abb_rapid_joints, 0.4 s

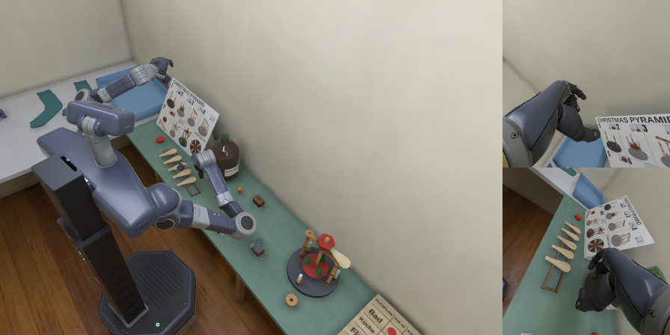R joints 38 66 -74 116 67 -74 5, 408 -17 151, 7 3 -100, 44 90 6, 25, tips 16 19 107, 17 75 108, 7 44 74, -10 40 66, -21 39 60. L joints 59 98 -55 99 41 -85 54, 580 348 432, 52 24 -82, -74 -35 -57, 48, tips 15 -4 125, 15 -90 126, 6 -44 74, -10 -40 66, -21 -39 59. Torso joints 489. Base. Camera -268 -823 1304, 55 41 -73, 65 -76 6
T_ROB_R: MoveAbsJ [38.4,66.5,-73.5,116.0,67.2,-74.2,5.4], vmax, fine, tool0;
T_ROB_R: g_MoveTo 25.4;
T_ROB_R: Set_thumb [16.0,19.1,106.6];
T_ROB_R: Set_index [16.6,75.4,107.6];
T_ROB_R: Set_middle [6.5,43.6,74.0];
T_ROB_R: Set_ring [-9.6,39.8,66.3];
T_ROB_R: Set_little [-21.4,38.9,59.5];
T_ROB_L: MoveAbsJ [59.3,98.5,-55.4,99.3,40.8,-85.1,54.4], vmax, fine, tool0;
T_ROB_L: g_MoveTo 48.1;
T_ROB_L: Set_thumb [15.1,-3.8,124.7];
T_ROB_L: Set_index [14.9,-89.9,125.6];
T_ROB_L: Set_middle [6.5,-43.9,73.8];
T_ROB_L: Set_ring [-10.0,-40.5,66.0];
T_ROB_L: Set_little [-21.1,-39.1,59.4];
Set_torso [489.3];
Set_base [0.0,0.0,0.0];

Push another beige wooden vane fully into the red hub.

T_ROB_R: MoveAbsJ [25.5,60.8,-79.9,103.3,62.0,-66.8,0.6], vmax, fine, tool0;
T_ROB_R: g_MoveTo 25.8;
T_ROB_R: Set_index [16.7,75.9,108.4];
T_ROB_R: Set_middle [6.5,43.6,74.1];
T_ROB_R: Set_ring [-9.6,39.7,66.3];
T_ROB_R: Set_little [-20.8,39.2,58.7];
T_ROB_L: MoveAbsJ [59.2,98.5,-55.4,99.4,40.8,-85.1,54.4], vmax, fine, tool0;
T_ROB_L: g_MoveTo 48.3;
T_ROB_L: Set_thumb [15.2,-3.9,124.7];
T_ROB_L: Set_index [14.9,-90.1,125.6];
T_ROB_L: Set_middle [6.5,-44.0,73.4];
T_ROB_L: Set_ring [-10.1,-40.5,65.6];
T_ROB_L: Set_little [-21.2,-39.1,59.0];
Set_base [-0.1,-0.1,0.0];
